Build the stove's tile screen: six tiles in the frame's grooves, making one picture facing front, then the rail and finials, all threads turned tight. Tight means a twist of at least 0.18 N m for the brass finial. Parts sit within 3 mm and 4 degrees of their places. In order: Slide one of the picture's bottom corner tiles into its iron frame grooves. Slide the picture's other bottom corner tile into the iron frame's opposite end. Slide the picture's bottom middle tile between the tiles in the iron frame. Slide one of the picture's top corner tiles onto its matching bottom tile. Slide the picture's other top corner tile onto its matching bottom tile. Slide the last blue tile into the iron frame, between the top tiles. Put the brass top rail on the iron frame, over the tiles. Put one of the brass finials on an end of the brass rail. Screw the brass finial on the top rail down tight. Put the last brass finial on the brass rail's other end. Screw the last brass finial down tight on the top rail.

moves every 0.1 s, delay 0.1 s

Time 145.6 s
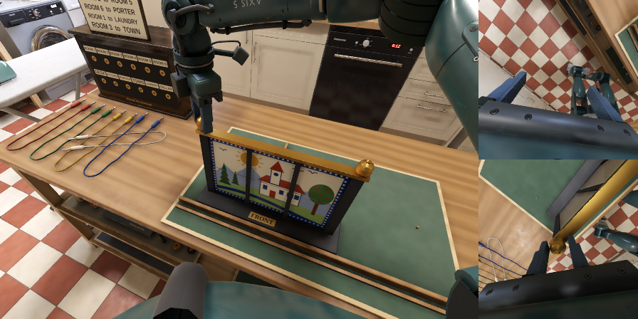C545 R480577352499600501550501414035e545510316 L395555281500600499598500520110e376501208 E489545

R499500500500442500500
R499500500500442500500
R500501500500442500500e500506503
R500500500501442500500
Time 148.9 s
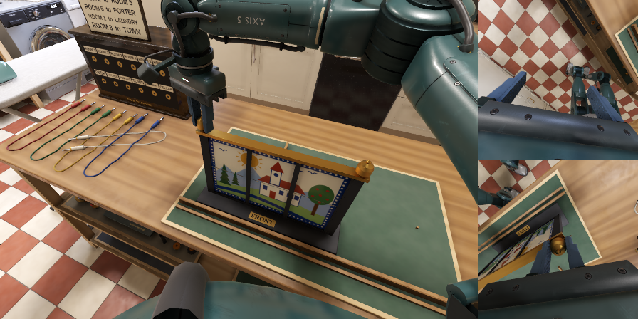C545 R480578352499600500435499576026e548523320 L395556281500600499598500520110e376501208 E489545

R500500500500558500500e498492498
R500500500500559500500
R501500500500559500500
R501500500500558500500
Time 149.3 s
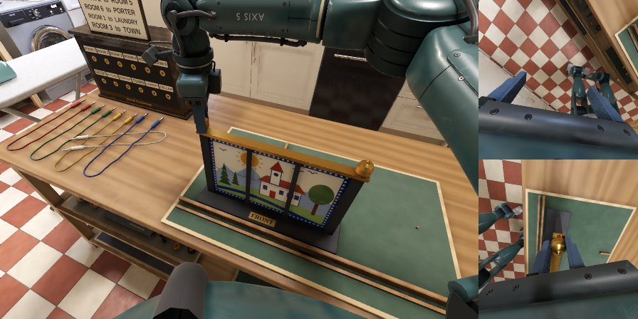C545 R480578352499600501515500599026e548520320 L395555281500600499598500520110e376501209 E489545

R501500500500558500500
R501500500500558500500
R501500500500558500500e498491497
R501500499500558500500
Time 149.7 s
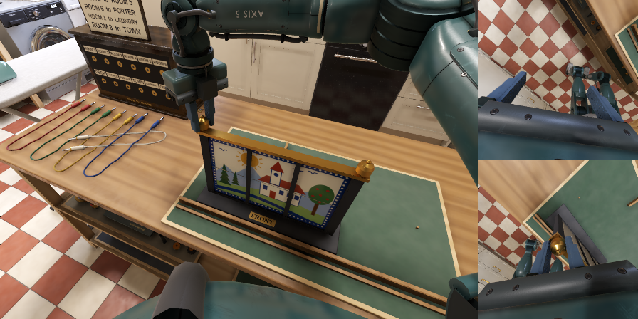C545 R480578352499600501584500554026e547518319 L395555281500600499598500520110e376501208 E489545

R501500499500558500500
R501500499500558500500
R501500499500559500500
R501500499500558500500
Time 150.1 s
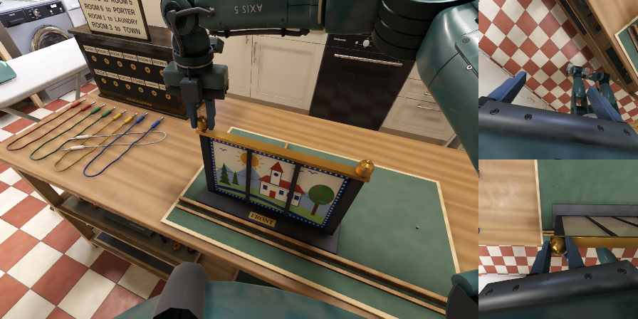C545 R480578352499600501598501483026e546514318 L395555281500600499598500520110e376501208 E489545

R500500499500558500500e497489495
R500500499500558500500
R500500499500554500500
R500500500500535501500
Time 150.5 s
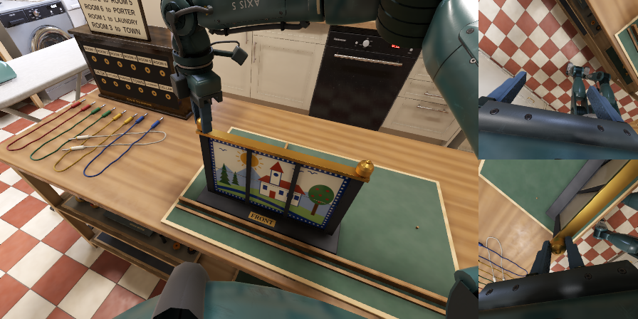C545 R480578352499600500543501410026e545511316 L395555281500600499598500520110e376501208 E489545

hold
R500500500500502500500
hold
hold
R500500500500491500510
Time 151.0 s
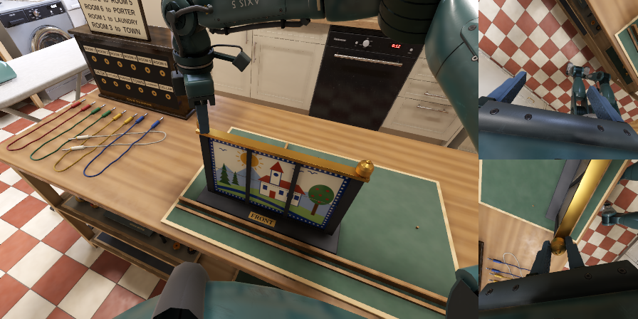C545 R480578352499600500523501403026e544509316 L395555281500600499598500520110e376501208 E489545

R500499500500480500509
R500499500500464500500
R500500500500450500500
R500500500500443500500
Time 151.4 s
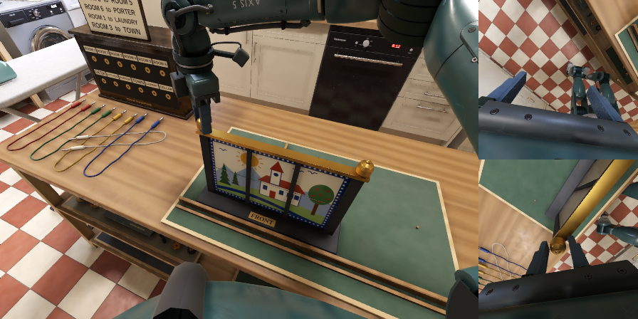C545 R480578352499600500550501413035e545511316 L395555281500600499598500520110e376501209 E489545

R500500500500442500500
R500500500500442500500
R500500500500442500500e502505502
R500500500500442500500
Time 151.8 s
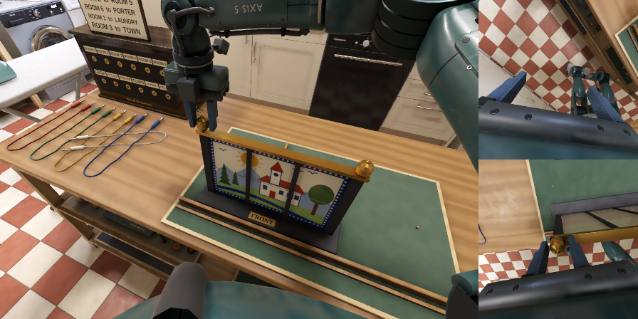C545 R480578352499600500598501480035e547515318 L395555281500600499598500520110e376501209 E489545

R500500500500442500500
R499500500500442501500
R499500500500442501500
R500500500500441500500
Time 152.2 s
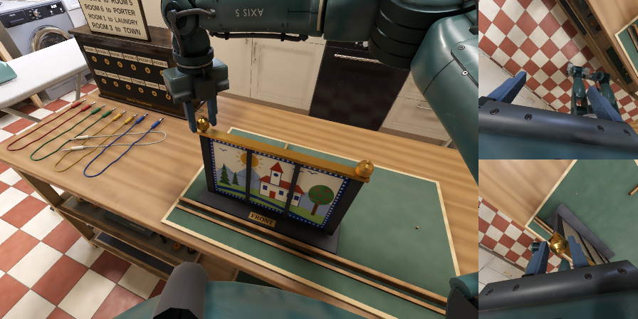C545 R480578352499600500580501560035e547518319 L395556281500600499598500520110e376501208 E489545

R500500500501441500500
R500500500501442500500
R500500499500442500500
R500500500500442500500e500503501
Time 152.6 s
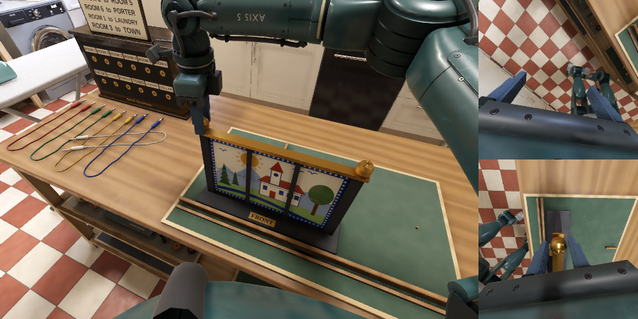C545 R480578352499600501507499600035e548521320 L395556281500600499598500520110e376501209 E489545

R500501500500442500500
R500500500500442500500
R500500500500442500500
R500500500500442500500
